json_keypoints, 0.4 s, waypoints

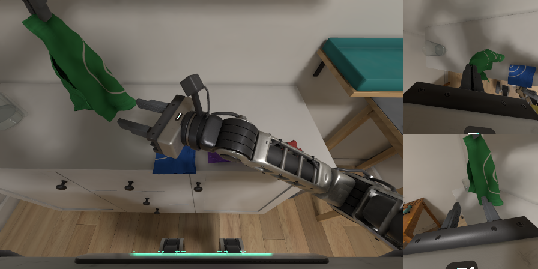R 343 136 1037, 37 93 -9, 93 -37 -1, 49. L 451 278 1180, 32 37 -87, -17 -88 -44, 2. Base. Head 0 54. Camera 113 0 1286, 58 0 -81, 0 -100 0
{"right": {"points": [298.7, 25.2, 1047.6, 310.5, 149.0, 1036.8, 374.6, 123.7, 1036.5]}, "left": {"points": [412.3, 233.2, 1284.6, 449.2, 268.0, 1175.3, 452.8, 287.4, 1184.9]}, "base": [0.0, 0.0, 0.000], "head": [0.000, 0.948]}

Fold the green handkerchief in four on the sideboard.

{"right": {"points": [299.0, 25.1, 1047.0, 310.7, 148.9, 1036.2, 374.8, 123.6, 1035.9]}, "left": {"points": [412.5, 233.3, 1284.7, 449.4, 268.8, 1175.6, 452.8, 286.9, 1184.6]}, "head": [0.011, 0.937]}
